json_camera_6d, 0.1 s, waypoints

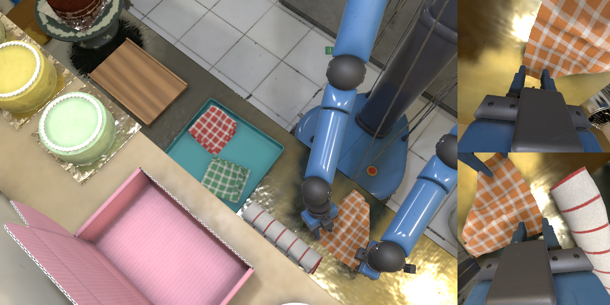R 287 241 1191, 25 63 74, -87 48 -12, 35. L 403 329 1162, 5 33 94, 45 -85 27, 34. Base. Camera 2078, -5 -33 -94
{"right": {"position": [0.287, 0.241, 1.191], "rotation": [0.430, 0.609, -0.666, -0.867, 0.483, -0.118], "gripper": 0.035}, "left": {"position": [0.403, 0.329, 1.162], "rotation": [-0.892, -0.410, 0.192, 0.450, -0.851, 0.272], "gripper": 0.034}, "base": [0.000, 0.000, 0.000]}

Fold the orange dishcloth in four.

{"right": {"position": [0.288, 0.245, 1.205], "rotation": [0.433, 0.608, -0.666, -0.867, 0.484, -0.121], "gripper": 0.035}, "left": {"position": [0.404, 0.334, 1.176], "rotation": [-0.891, -0.411, 0.191, 0.450, -0.850, 0.273], "gripper": 0.034}, "base": [0.000, 0.000, 0.000]}
